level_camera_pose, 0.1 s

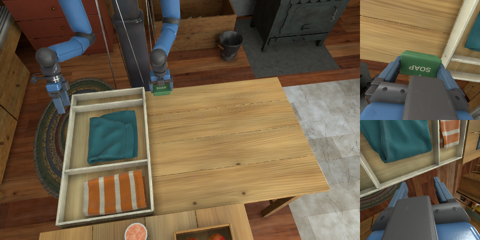R -522 875 617, 7 88 -46, 13 -47 -87, 70. L -101 986 810, 0 100 0, -99 0 -13, 93. Base. Camera 1107, 0 85 53, 100 0 0
R369719404507588454513453413070 L475746453500600500401500487093 B500500500

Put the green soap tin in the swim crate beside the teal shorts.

L463747452500600500401500487089
